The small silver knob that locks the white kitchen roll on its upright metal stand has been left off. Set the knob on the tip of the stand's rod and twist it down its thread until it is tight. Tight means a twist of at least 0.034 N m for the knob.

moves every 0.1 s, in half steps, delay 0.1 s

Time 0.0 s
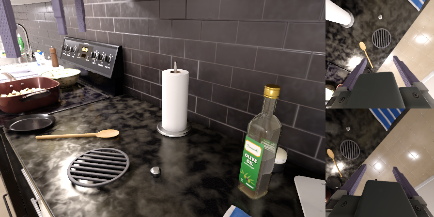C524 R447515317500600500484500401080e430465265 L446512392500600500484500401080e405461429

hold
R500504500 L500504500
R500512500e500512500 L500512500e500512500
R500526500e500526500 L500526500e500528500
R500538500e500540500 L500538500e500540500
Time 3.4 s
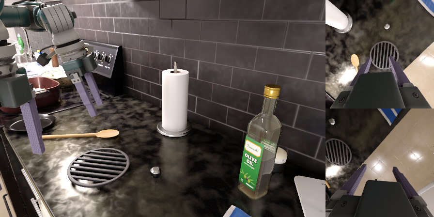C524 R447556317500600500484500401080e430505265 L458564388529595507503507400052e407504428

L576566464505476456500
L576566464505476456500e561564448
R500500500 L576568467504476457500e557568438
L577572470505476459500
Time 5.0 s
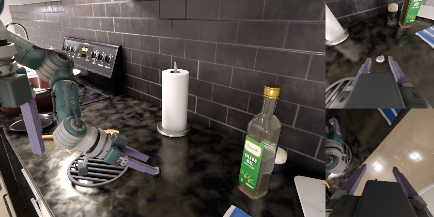C524 R447556317500600500484500401080e430505265 L493601377572562531540500408052e427535400

L519526509
L509512505
hold
hold
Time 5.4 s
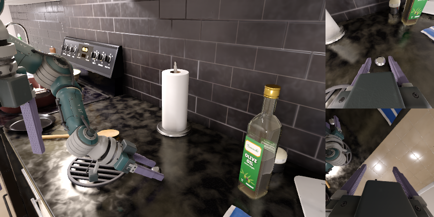C524 R447556317500600500484500401080e430505265 L498607380572562531540500408052e427537397

L500500500500500500469
hold
hold
hold
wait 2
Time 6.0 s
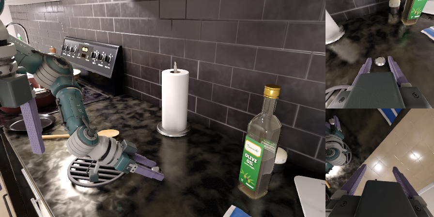C524 R447556317500600500484500401080e430505265 L498607380572562531540500408045e427538397

hold
hold
hold
hold
L499480501500496500500e509486505
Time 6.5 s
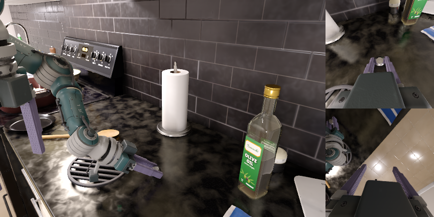C524 R447556317500600500484500401080e430505265 L498607379572562531540500408030e427538397

L500454506500492500500
L505424513500486500500
L507406522501482499500
L508396532501480499500
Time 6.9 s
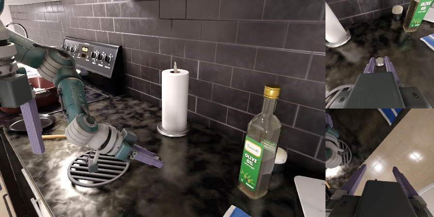C524 R447556317500600500484500401080e430505265 L498596381570562536546499411030e429533399

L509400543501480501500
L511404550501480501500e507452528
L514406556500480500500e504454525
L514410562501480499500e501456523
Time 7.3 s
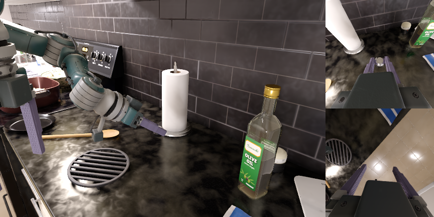C524 R447556317500600500484500401080e430505265 L500575390564562546558500419030e430525406

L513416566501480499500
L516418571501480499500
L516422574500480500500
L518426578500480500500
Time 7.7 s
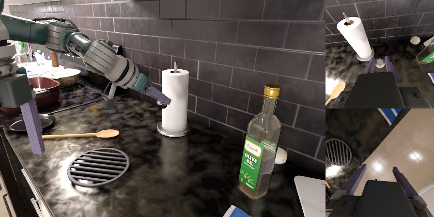C524 R447556317500600500484500401080e430505265 L502560402558562553567500426030e430516410

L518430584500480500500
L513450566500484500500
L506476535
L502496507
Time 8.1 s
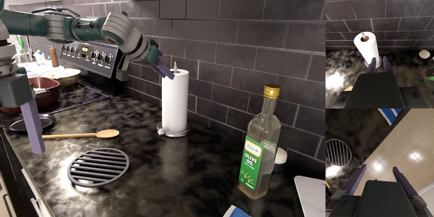C524 R447556317500600500484500401080e430505265 L506546419550562560577500436021e429510413

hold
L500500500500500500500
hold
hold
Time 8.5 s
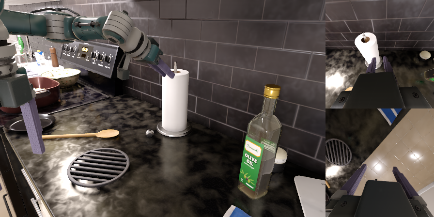C524 R447556317500600500484500401080e430505265 L506546419550562560577500437021e429510413

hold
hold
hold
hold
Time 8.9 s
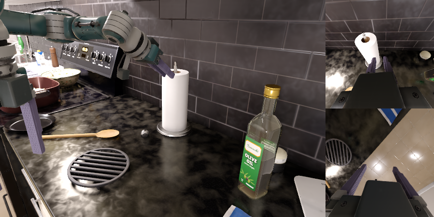C524 R447556317500600500484500401080e430505265 L506546419550562560577500436021e429510413

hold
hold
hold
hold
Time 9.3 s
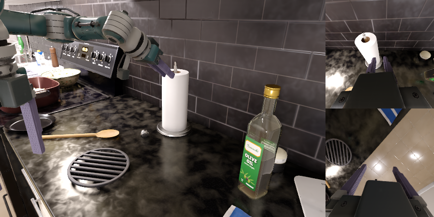C524 R447556317500600500484500401080e430505265 L506546419550562560577500436021e429510413

hold
hold
L486516503496502504527
L469534510491504510500
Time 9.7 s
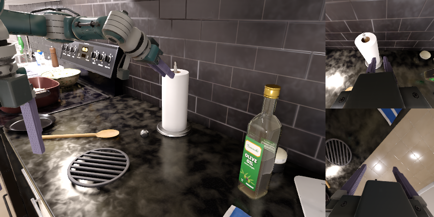C524 R447556317500600500484500401080e430505265 L506546419550562560577500436021e429510413

L451556521485508516500
L442572525480510519500
L439580528478512521500
L440584527478512521500
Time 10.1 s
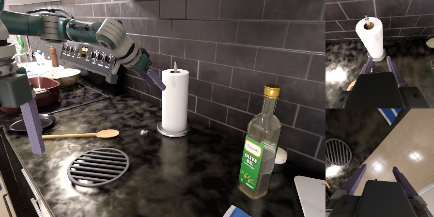C524 R447556317500600500484500401080e430505265 L495558423545574550573501432047e421511419

L445588528478510524500
L449590526478510524500
L456592525478512524500
L464592521478512521500
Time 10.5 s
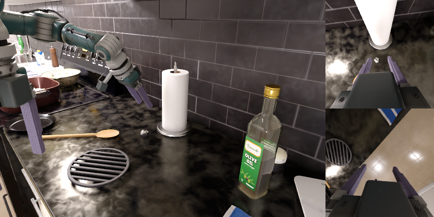C524 R447556317500600500484500401080e430505265 L484576428536587534567501426048e413510425

L477580514482508516500
L488558508488506513500
L496532502493504507500
hold
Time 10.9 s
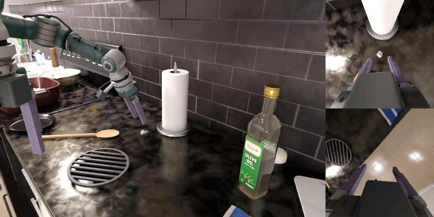C524 R447556317500600500484500401080e430505265 L480591431527594522563500422048e413513424

hold
hold
L501500501505516507497
L501502501509534514500
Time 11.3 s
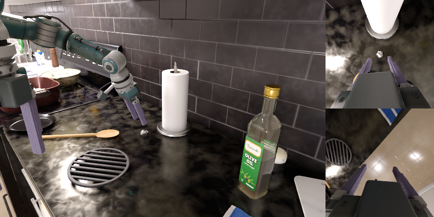C524 R447556317500600500484500401080e430505265 L480592431527594521562500421048e413514424

L504504501512554522500
L506504503515570528500
L507506501517578529500
L507508501518582530500e532504477
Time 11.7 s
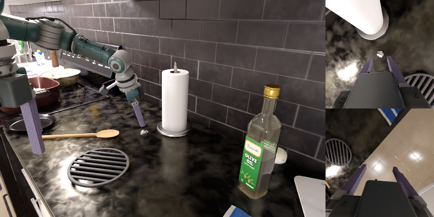C524 R447556317500600500484500401080e430505265 L481592431520596521524516404045e416515422

L506510503518582530500
L506508505518580530500
L504512504518580530500
L504512504520580532500
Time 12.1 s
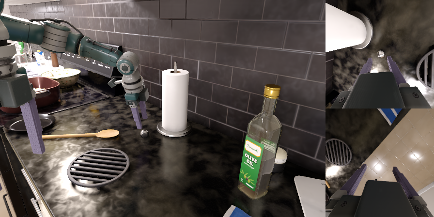C524 R447556317500600500484500401080e430505265 L482594432512596524465526410045e423517417

L504512504520582532500
L504512504518580530500
L502512504518580530500
L502512504518580530500
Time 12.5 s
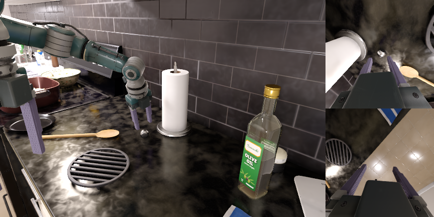C524 R447556317500600500484500401080e430505265 L483597433506595531417522448045e428519411

L500510503515566525500
L501508501511548518500
L500506500505526510500
hold
